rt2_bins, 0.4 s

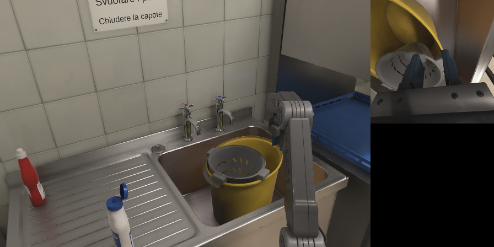R 414 -300 395, 0 0 -100, -100 -8 0, 34. Camera -319 418 1038, 81 -35 -48, -42 -91 -5

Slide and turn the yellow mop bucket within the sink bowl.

0 134 118 97 127 127 185 164
